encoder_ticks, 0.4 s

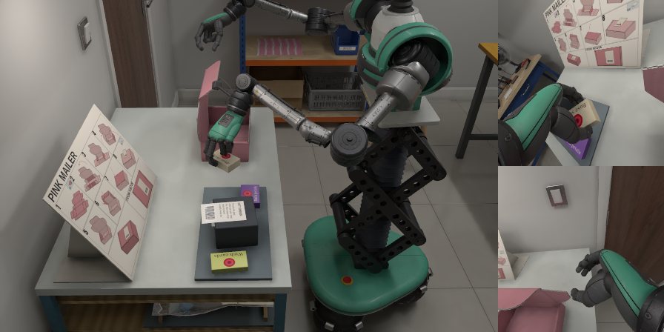R joints 54 50 -33 94 65 -62 58, 621 -214 263, 16 65 -74, 96 -28 -3, 33, tips 15 23 124, 24 71 125, 7 71 125, -10 40 66, -22 39 60. L joints 49 38 -42 97 18 -104 78, 558 276 124, 0 1 -100, -64 -77 -1, 47, tips 15 -16 124, 24 -78 125, 7 -78 125, -10 -42 56, -22 -41 51. Torso joints 306. Base. Camera 480 1403 901, 0 -81 -58, -100 0 0
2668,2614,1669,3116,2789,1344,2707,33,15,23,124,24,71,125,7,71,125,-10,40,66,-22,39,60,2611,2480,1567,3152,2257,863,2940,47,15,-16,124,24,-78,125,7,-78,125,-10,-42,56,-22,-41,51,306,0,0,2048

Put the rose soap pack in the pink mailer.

2667,2614,1669,3117,2788,1344,2708,33,15,23,124,24,71,125,7,71,125,-10,40,65,-21,39,60,2600,2488,1534,3235,2302,932,2845,32,16,-33,121,23,-68,123,6,-70,123,-10,-42,56,-21,-41,51,306,0,0,2048
